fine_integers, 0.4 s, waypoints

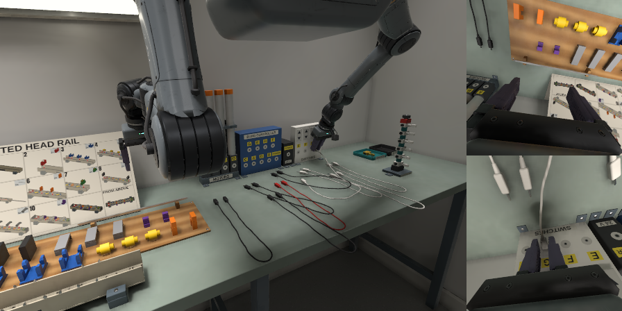R 467 -525 76, 43 -1 -90, 0 100 0, 20. L 314 290 203, 25 0 -97, 0 100 0, 94. Base. Camera -411 326 428, 87 -39 -31, -42 -91 -5
46665,-52538,7574,28,26936,-69,1966,31414,29024,20311,-32,28906,-53,9400,0,0,0

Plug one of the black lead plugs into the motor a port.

43533,-48933,9686,32,26942,-80,1966,31398,28993,20309,-31,28908,-56,9400,7,0,1
